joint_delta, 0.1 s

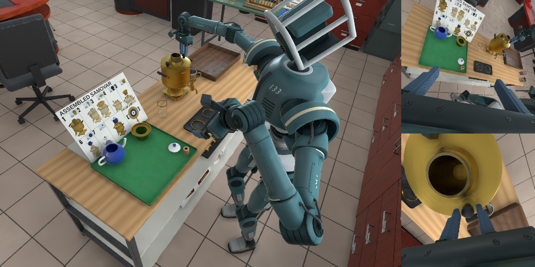R joints 53 80 -46 51 -99 92 -63, 357 -704 272, -1 0 -100, 53 -85 -1, 32. L joints 69 64 -28 124 -66 82 24, 373 172 533, 28 -69 -66, -69 -62 36, 110. Torso joints 492. Base. Camera 514 726 1056, -15 -68 -72, -99 14 7

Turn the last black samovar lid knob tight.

R504496496496496502234500 B500500500
